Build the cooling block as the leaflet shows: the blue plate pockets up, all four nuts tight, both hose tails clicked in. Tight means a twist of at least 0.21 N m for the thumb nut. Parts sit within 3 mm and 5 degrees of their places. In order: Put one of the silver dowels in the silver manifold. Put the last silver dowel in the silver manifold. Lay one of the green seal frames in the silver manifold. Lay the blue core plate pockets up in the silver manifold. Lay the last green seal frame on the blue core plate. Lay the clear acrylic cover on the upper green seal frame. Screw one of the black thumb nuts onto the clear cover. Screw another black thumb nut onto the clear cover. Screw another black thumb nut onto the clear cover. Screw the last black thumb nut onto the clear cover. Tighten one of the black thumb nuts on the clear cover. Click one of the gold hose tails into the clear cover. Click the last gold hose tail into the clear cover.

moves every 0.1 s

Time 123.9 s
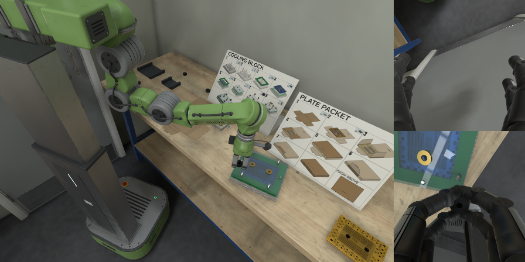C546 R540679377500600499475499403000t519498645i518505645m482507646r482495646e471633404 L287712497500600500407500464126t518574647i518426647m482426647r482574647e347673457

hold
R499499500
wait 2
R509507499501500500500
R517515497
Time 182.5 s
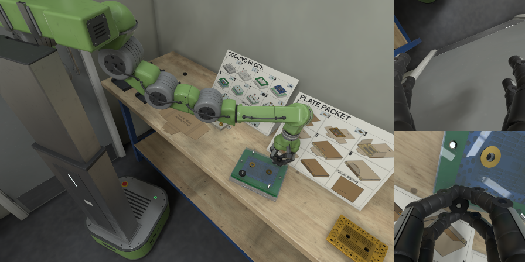C546 R586692392500600500405500530000t520496645i518504644m482503644r482497644e509630404 L287712497500600500407500464126t518574647i518426647m482426647r482574647e347675457

R499498500500554500500r500519489
R499498499500551500500m500481489
R499498499500538500500i500480489
R499498499500525500500
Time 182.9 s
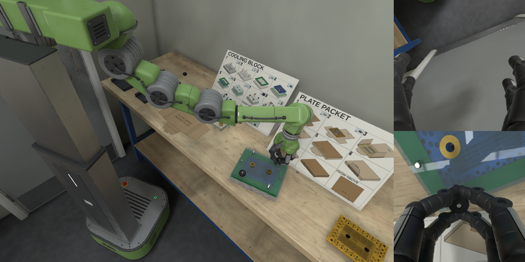C546 R586692392500600500443500582000t520496645i518503645m482503644r482498644e510631404 L287712497500600500407500464126t518574647i518426647m482426647r482574647e347675457

R498498500500519500500
R498498500500518500500t499514493
R499498499500518500500t499512494i500483491m500484492r500516491
R498498499500518500500t499509495i500487493m500488494r500513493
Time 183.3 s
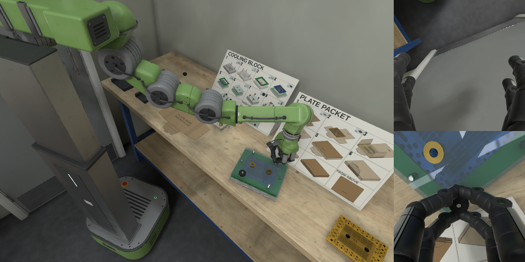C546 R586692392500600500468500595000t520497645i518504645m482503645r482498644e510631405 L287712497500600500407500464126t518574647i518426647m482426647r482574647e347675457

R498498499500517499500
R498498499500517500500t499511495i500484492m500485492r500515492
R498498499500518500500t499513494i500482490m500483490r500518490
R498498499500518500500t499514493i500480489m500480489r500520489
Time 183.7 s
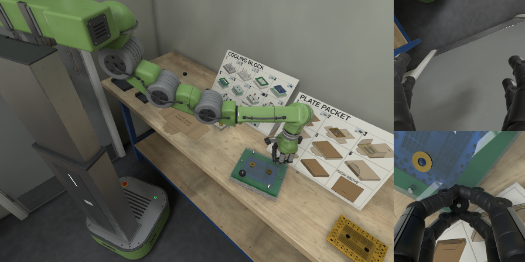C546 R586692392500600500495500600000t520497646i518504645m482503645r482498645e510632405 L287712497500600500407500464126t518574647i518426647m482426647r482574647e347675457

R498498500500518500500t499512494i500482490m500483491r500517491
R498498500500518500500t499510495i500485493m500486493r500513493
R498498500500517500500t499512494i500483491m500484491r500516491
R498499500500517500500t499511495i500484492m500485492r500515492
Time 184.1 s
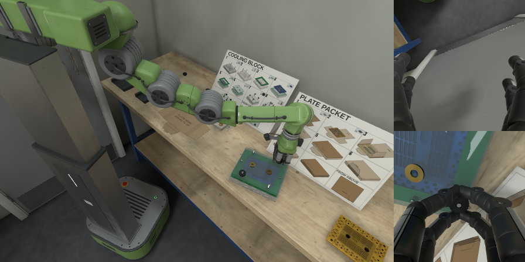C546 R586692392500600500522501598000t520497646i518504645m482503645r482498645e510632405 L287712497500600500407500464126t518574647i518426647m482426647r482574647e347675457

R498499500500518500500t499513493i500481489m500483490r500518490
R498499500500518500500t499514492i500479488m500480489r500520489
R498499500500517499500t499515491i500478487m500479488r500521488
R498499500500517499500t499514493i500480489m500481490r500519489
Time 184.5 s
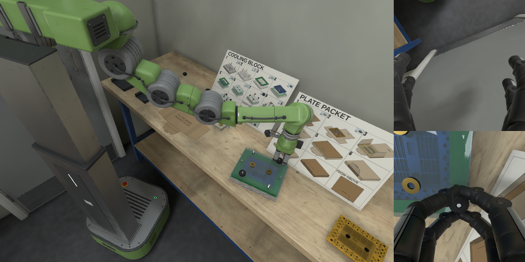C546 R586692392500600499547500588000t520497646i518504645m482503645r482498645e510633405 L287712497500600500407500464126t518574647i518426647m482426647r482574647e347675457

R498499500500518500500t499512494i500482491m500483491r500517491
R498499500500518500500t499513493i500480489m500481489r500519489
R498499500500518500500t499512494i500482491m500483491r500517491
R498499500501518500500t499514493i500480489m500481490r500519489
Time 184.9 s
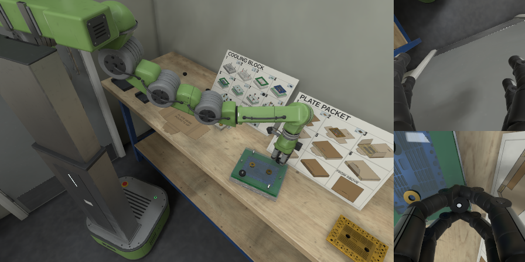C546 R586692392500600499570501572000t520497646i518504646m482503645r482498646e510633405 L287712497500600500407500464126t518574647i518426647m482426647r482574647e347675457

R498499500501518500500t499512493i500482490m500483490r500517490
R498499500500517500500t499510495i500485492m500486493r500514492
R498499500500517500500t499511494i500483491m500484491r500516491
R498499500500518500500t498515492i500478487m500479488r500520488
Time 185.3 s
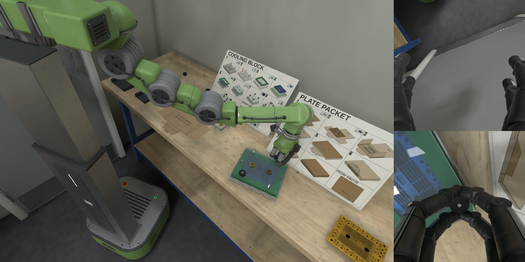C546 R586692391500600500586500551000t520497646i518504646m482504645r482498645e510633404 L287712497500600500407500464126t518574647i518426647m482426647r482574647e347675457

R498499500500518500500i500477486m500478487r500522487
R498499500500518500500
R498499500500518500500
R499499500500498500500i500477488r500521488
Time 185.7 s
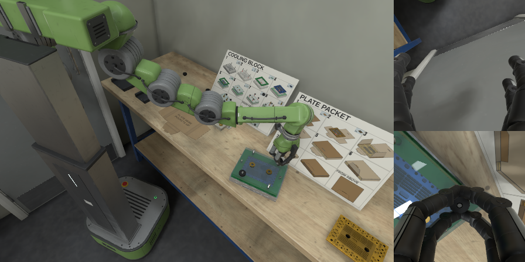C546 R586692391500600500596501529000t519497646i518504646m482504646r482498645e510633404 L287712497500600500407500464126t518574647i518426647m482426647r482574647e347675457

Rt499515492r500520488
Rt499514492i500478488m500479488r500520488
Rt499512494i500481490m500483491r500518490
R498499500
Ri500480489m500483491
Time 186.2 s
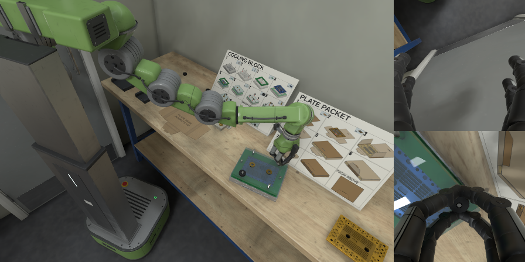C546 R586692391500600500593501536000t520498646i518505646m482503645r482497646e510633404 L287712497500600500407500464126t518574647i518426647m482426647r482574647e347675457

R498498500t499507495i500485492m500488493r500513492
R498497500500499500500t499496499i500499497m500501498r500499498
R498497500500481500500t499486501i500511500m500512501r500487501
R498497500500458500500t499483502i500514501m500515502r500484502
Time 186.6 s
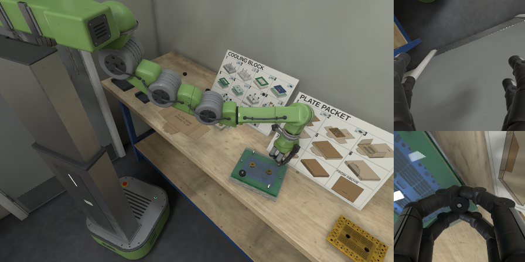C546 R586692391499600500584501555002t519491645i518509645m482506645r482493645e510633404 L287712497500600500407500464126t518574647i518426647m482426647r482574647e347675457

R498497500500446499500t499484502i500515501m500517502r500483502
R498498500500443499500t499492501i500511501m500513502r500490501
R499499499500443500500t500499500i500503500m500504500r500497500
R500500499500443500500t500502500i500499500m500499500r500501500
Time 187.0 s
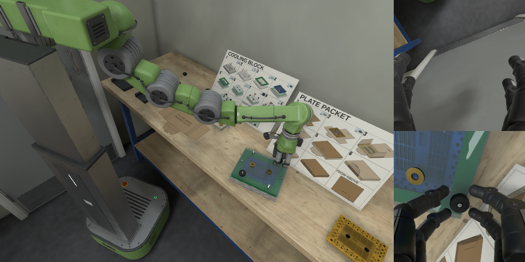C546 R586691392500600500513500599024t519480647i518520647m482521647r482480647e509632404 L287712497500600500407500464126t518574647i518426647m482426647r482574647e347675457

R500500499500444500500
R499499500500444500500
R498498500500444500500
R498499500500444500500
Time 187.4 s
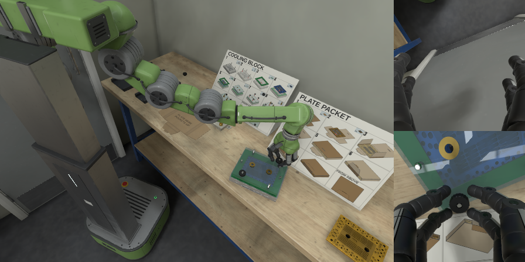C546 R586692391500600500433500575021t519482647i518519646m482518646r482482647e509631404 L287712497500600500407500464126t518574647i518426647m482426647r482574647e347675457

R499499500500444499500
R499499500500443499500
R498499499500443500500
R499499499500443500500
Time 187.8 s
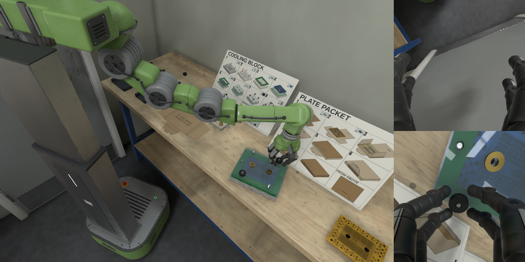C546 R586692391500600501400500497021t519482647i518518646m482518646r482482647e509629404 L287712497500600500407500464126t518574647i518426647m482426647r482574647e347675457

R499499499500444500500
R499498500500444499500
R499498500500444499500
R498499500500444500500
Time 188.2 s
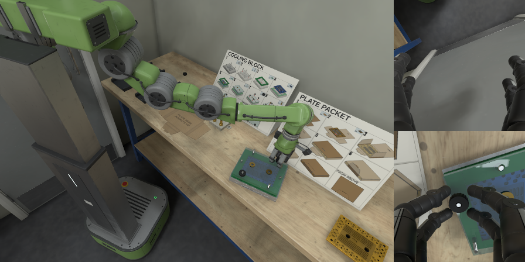C546 R586692391500600500437500423021t519482647i518518646m482518646r482482647e510627404 L287712497500600500407500464126t518574647i518426647m482426647r482574647e347675457

R498500500500444500500
R499499500500443500500
R499499499500443500500
R499499500500445500500
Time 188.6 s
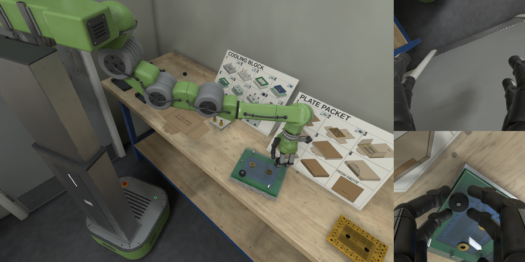C546 R586692391499600500518500402021t519482647i518518646m482518646r482482647e510623404 L287712497500600500407500464126t518574647i518426647m482426647r482574647e347675457

R499499500500463500500
R499499500500486500500
hold
hold
Rt500502500i500499500m500499500r500502500
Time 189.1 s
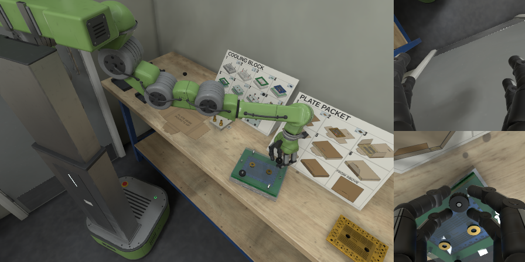C546 R586692391499600500540500408021t519482647i518518646m482518646r482482647e510622404 L287712497500600500407500464126t518574647i518426647m482426647r482574647e347675457

Rt500506500i500496500m500495500r500505500
Rr500505500
Rt500506500i500495500m500495500r500505500
Rt500506500i500495500m500495500r500505500
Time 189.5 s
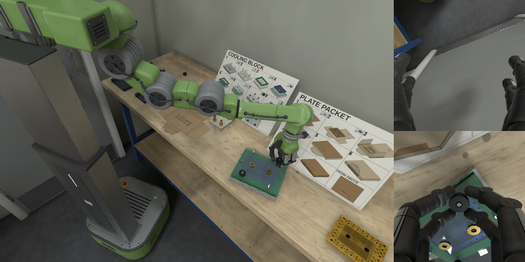C546 R586692391499600500540500408010t519488647i518514646m482513647r482487647e510622404 L287712497500600500407500464126t518574647i518426647m482426647r482574647e347675457

Rt500503500i500495500m500495500r500505500
Rt500500499i500495500m500495500r500506500
Ri500495500m500495500r500506500
R498499499500502500500i500500499m500495500r500506500
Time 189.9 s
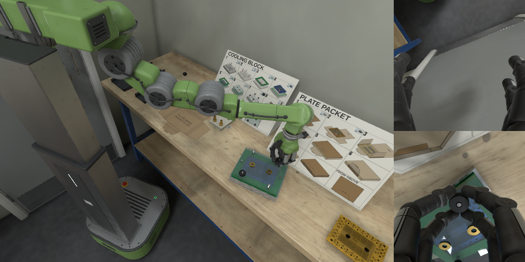C546 R586692391499600500539500408006t519488647i518510647m482508647r482492647e510622404 L287712497500600500407500464126t518574647i518426647m482426647r482574647e347675457

R498499499500518500500t500503499i500496498m500497498r500504498
R498499500500540499500t500511496i500488494m500489494r500512493
R499499500500551499500t500516493i500479490m500481489r500520488
R499499500500553500500t500517492i500477488m500478487r500523486
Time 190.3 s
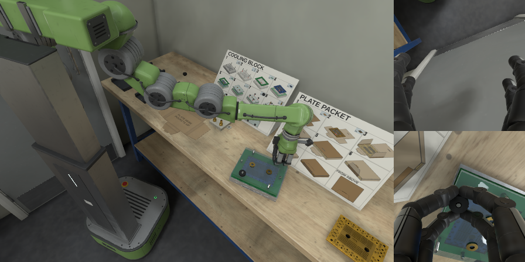C546 R586692391500600500480500402000t519493645i518506645m482506645r482495646e510625404 L287712497500600500407500464126t518574647i518426647m482426647r482574647e347675457

R499498500500554500500m500478488r500522487
R499498500500554499500
R499498500500554499500
R499498500500554500500
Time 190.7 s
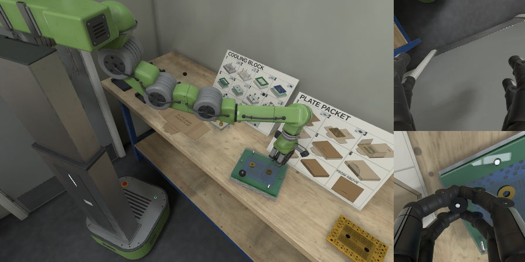C546 R585692391500600500415500448000t520494645i518505645m482506645r482495645e509628404 L287712497500600500407500464126t518574647i518426647m482426647r482574647e347675457

R500498500500554500500t499500502i500500502m500499502r500501501
R500498499500554500500t499501502i500499502m500498502
R499498499500554500500
R499499499500553500500t499504498i500493497m500492496r500508496
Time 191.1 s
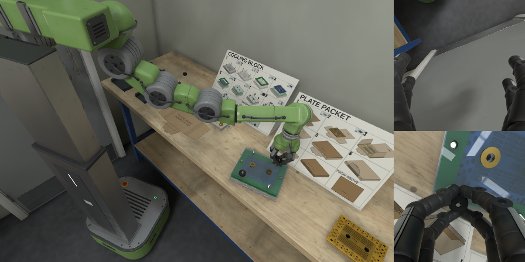C546 R585692392500600500404500527000t520493647i518507647m482507648r482494647e509630404 L287712497500600500407500464126t518574647i518426647m482426647r482574647e347675457

R499500498500553500500t499510494i500484491m500483490r500517491
R499500498500553500500t499515491i500477486m500476485r500524485
R499499498499542500500t499517491i500476486m500474485r500526485
R498499498499527500500r500525486
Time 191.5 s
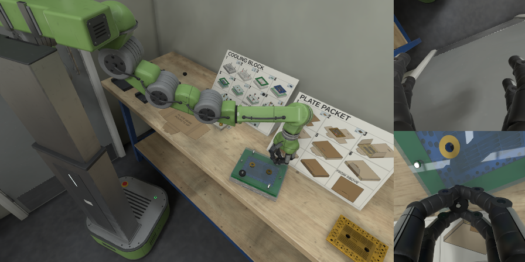C546 R586692392500600500443500582000t520498644i518504645m482506646r482496646e509632405 L287712497500600500407500464126t518574647i518426647m482426647r482574647e347675457

R498498498500520500500
R498498498500518500500
R498498498500518500500
R498498498500518500500
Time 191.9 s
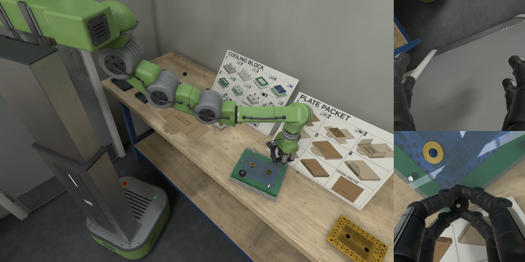C546 R586692392500600500468500595000t520498644i518504646m482506646r482496646e509632405 L287712497500600500407500464126t518574647i518426647m482426647r482574647e347675457

R498498498500517500500
R498499498500517500500
R498499498500518500500
R498498498499518500500
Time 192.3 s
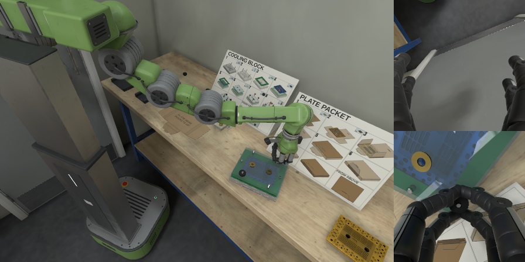C546 R586692392500600500495500600000t520499644i518504646m482506647r482496646e510632404 L287712497500600500407500464126t518574647i518426647m482426647r482574647e347675457

R498499498499518500500
R498499498500517500500
R497498498500517500500
R497499498500518500500
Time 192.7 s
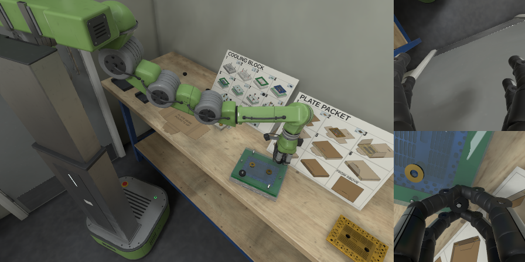C546 R586692392500600499522500598000t520499644i518505646m482506647r482496646e510633405 L287712497500600500407500464126t518574647i518426647m482426647r482574647e347675457

R497499498500518500500
R497498498500518500500
R497499498500518500500
R497499499500518500500
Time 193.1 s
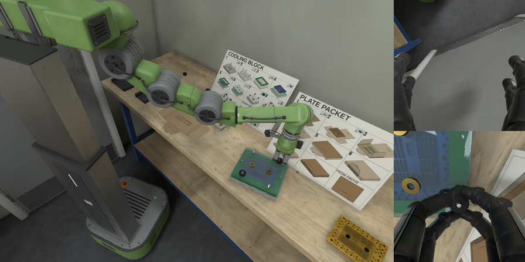C546 R586692392500600500548500588000t520499644i518505646m482506647r482496646e510633404 L287712497500600500407500464126t518574647i518426647m482426647r482574647e347675457

R497499499500529500500
R497499499500544500500
R497499499500552500500
R497499499500554500500
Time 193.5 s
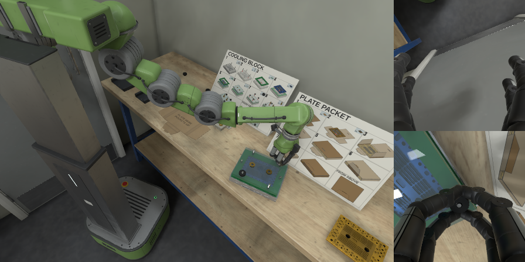C546 R586692391500600499592500539000t520499644i518506646m482506647r482496646e510633405 L287712497500600500407500464126t518574647i518426647m482426647r482574647e346675457

R497499499500554500500
R497499499500554500500
R497499499500554500500
R497499499500552500500
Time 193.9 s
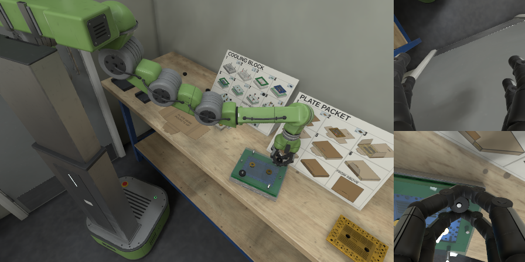C546 R586692391500600500591500459000t520499644i518506646m482506647r482496646e510633404 L287712497500600500407500464126t518574647i518426647m482426647r482574647e346675457

R498499499500536500500
R498499499500514500500
R498498500500490500500
hold
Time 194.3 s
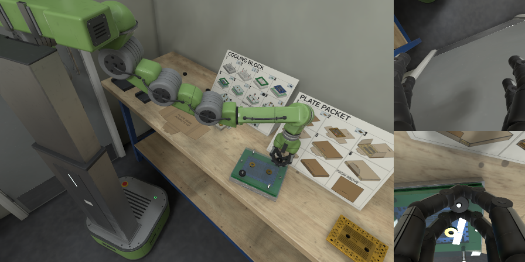C546 R586692391499600500586500449000t520499644i518506647m482506647r482496646e510633404 L287712497500600500407500464126t518574647i518426647m482426647r482574647e346675457

hold
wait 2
Rt499508496i500478488m500478488r500521488
R498497500500496500500t499498499i500491494m500491494r500508494
R498497500500476500500t499486502i500506499m500506499r500492499
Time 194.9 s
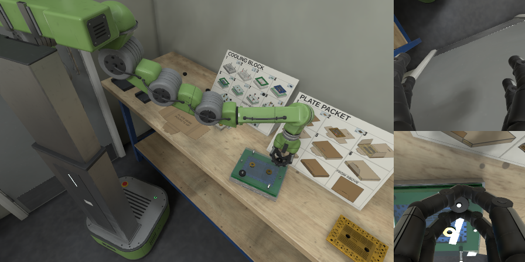C546 R586692391499600500587500451000t520500644i518506647m482506647r482496646e510633404 L287712497500600500407500464126t518574647i518426647m482426647r482574647e346675457

R498497500500454500500t499482503i500512500m500512500r500486500
R497497500500444500500t499482504i500514501
R497498500500443500500t498488502i500512501r500489501
R498499500500443500500t499497500i500504500r500496500
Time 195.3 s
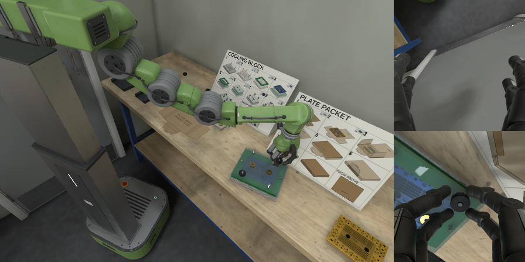C546 R585692391500600499597500526022t519481647i518518646m482517647r482483646e510633405 L287712497500600500407500464126t518574647i518426647m482426647r482574647e346675457

R500500500500443500500t500501500r500499500
R500500500500443500500i500498500r500501500
R499499500501443500500
R498499500500443500500
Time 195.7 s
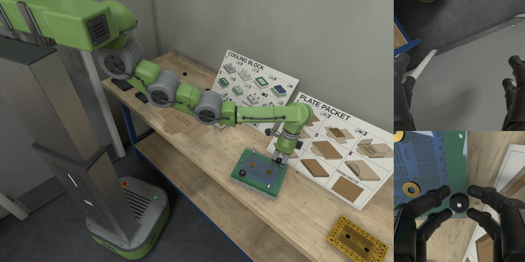C546 R586692392500600500543500590021t519482647i518519646m482518647r482481646e509633404 L287712497500600500407500464126t518574647i518426647m482426647r482574647e347675457

R498499500500443500500
R498499500500443500500
R499498499500444500500
R499499499500444500500
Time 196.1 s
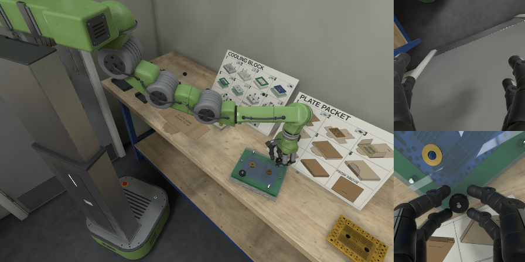C546 R586692392500600500459500591021t519482647i518518646m482518647r482482646e509631404 L287712497500600500407500464126t518574647i518426647m482426647r482574647e347675457

R499499500500443500500
R499499500500443500500
R499499500500443500500
R498499500500443499500
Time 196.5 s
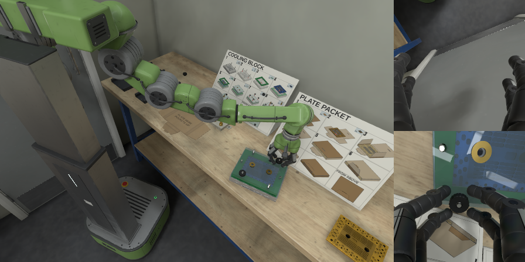C546 R586692391500600500404500527021t519482647i518518646m482518647r482482646e510629404 L287712497500600500407500464126t518574647i518426647m482426647r482574647e347675457

R498499500500444499500
R499499500500444500500
R499499500500443500500
R499499500500443500500
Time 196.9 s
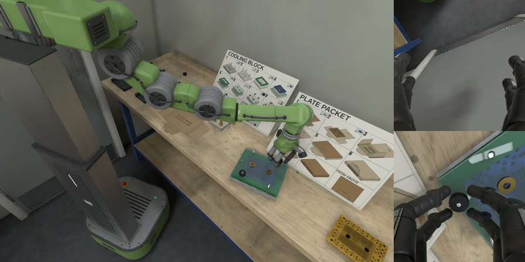C546 R586692392500600500417500444020t519482647i518518646m482518647r482482646e510627404 L287712497500600500407500464126t518574647i518426647m482426647r482574647e347675457

R499499500500443500500
R499498500500443500500
R498499500500444500500
R498499500500444500500
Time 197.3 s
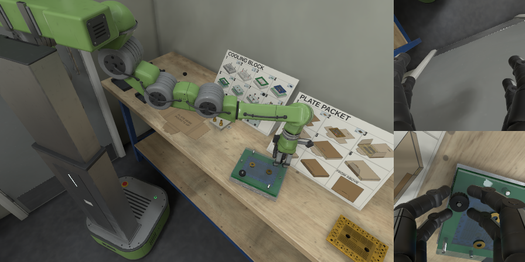C546 R586692392499600500489500401020t519482647i518518646m482518647r482482646e510624404 L287712497500600500407500464126t518574647i518426647m482426647r482574647e347675457

R499499500501447500500
R499499500501467500500
R499499499500489500500
hold
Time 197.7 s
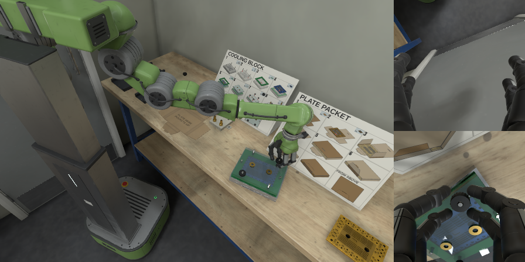C546 R585692392499600500539500408020t519482647i518518646m482518647r482482646e510622404 L287712497500600500407500464126t518574647i518426647m482426647r482574647e347675457

hold
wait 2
R498499500
hold
hold
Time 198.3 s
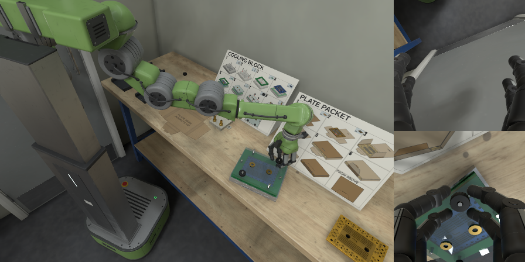C546 R585692392499600500538500408020t519482647i518518646m482518647r482482646e510622404 L287712497500600500407500464126t518574647i518426647m482426647r482574647e347675457

Rt500503500i500498500m500497500r500502500
Rt500505500i500496500m500495500r500505500
R499498500t500505500i500496500m500495500
Rt500505500i500496500m500495500r500505500
Rt500505500i500495500m500495500r500505500
